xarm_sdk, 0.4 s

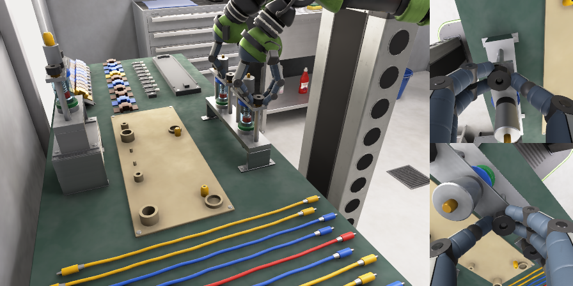R 273 -39 180, -1 -1 -100, -77 64 0, 15, tips 0 -16 144, 12 13 145, -12 18 146. L 277 127 181, -1 0 -100, 97 -26 -1, 17, tips 0 17 144, 12 -17 146, -12 -17 146. Base. Camera 605 718 478, -30 -79 -53, -93 36 -2
right.set_servo_cartesian([273.3, -39.5, 180.4, -179.9, -0.5, -129.8])
right.set_gripper_position(100)
right.move_thumb(0.0, -16.3, 143.5)
right.move_index(11.5, 13.2, 145.2)
right.move_middle(-11.5, 18.1, 146.3)
left.set_servo_cartesian([277.3, 127.0, 180.9, -179.6, 0.2, 74.9])
left.set_gripper_position(112)
left.move_thumb(0.0, 16.9, 144.1)
left.move_index(11.5, -16.6, 146.1)
left.move_middle(-11.5, -17.2, 146.3)
base.move(0.0, 0.0, 0.0)

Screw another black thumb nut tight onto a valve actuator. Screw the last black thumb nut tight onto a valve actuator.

right.set_servo_cartesian([274.5, -36.4, 181.6, -179.8, -0.3, -130.5])
right.set_gripper_position(148)
right.move_thumb(0.0, -20.4, 143.5)
right.move_index(11.5, 17.2, 145.3)
right.move_middle(-11.5, 22.6, 146.3)
left.set_servo_cartesian([277.6, 127.7, 182.6, -179.8, 0.2, 74.5])
left.set_gripper_position(156)
left.move_thumb(0.0, 21.1, 144.1)
left.move_index(11.5, -20.5, 146.1)
left.move_middle(-11.5, -21.0, 146.2)
base.move(0.1, 0.0, 0.0)
